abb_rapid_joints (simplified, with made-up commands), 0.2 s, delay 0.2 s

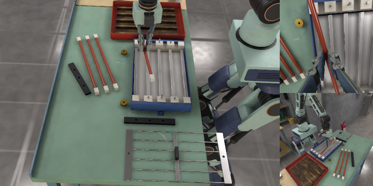R joints -9 22 -9 119 5 39 76, 445 8 112, 1 0 -100, -98 -19 -1, 10. Torso joints 329. Base. Camera 476 982 941, -2 -66 -75, -100 -2 4
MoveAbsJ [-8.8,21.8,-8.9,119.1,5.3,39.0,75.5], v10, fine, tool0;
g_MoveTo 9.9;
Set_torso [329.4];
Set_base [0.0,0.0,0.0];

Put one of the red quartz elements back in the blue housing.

MoveAbsJ [-16.4,11.3,-10.3,136.4,4.1,32.5,89.6], v400, fine, tool0;
g_MoveTo 0.0;
Set_base [0.0,0.1,0.0];
